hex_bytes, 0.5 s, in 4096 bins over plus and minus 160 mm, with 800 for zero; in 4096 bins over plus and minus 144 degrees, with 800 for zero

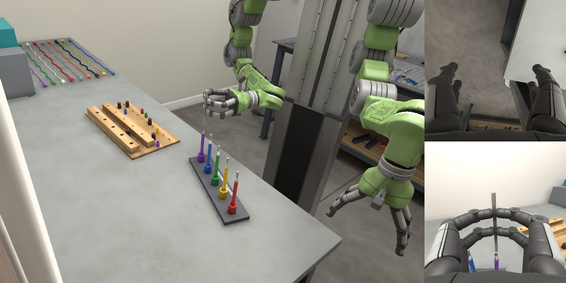R 8 432 880, -93 0 -38, -38 0 93, 1, tips 18 -9 130, 18 8 130, -18 8 130, -18 -9 130. L 379 494 469, 0 100 0, -76 0 65, 126, tips 18 74 147, 18 -74 147, -18 -74 147, -18 74 147. Base. Camera 670, 4 54 84, 100 -8 0

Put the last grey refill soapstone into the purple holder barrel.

7C77F97FF800800800FED80080080080080080080080080080080D7F2800800800800800800000800800800800800800800800800800800800800800800
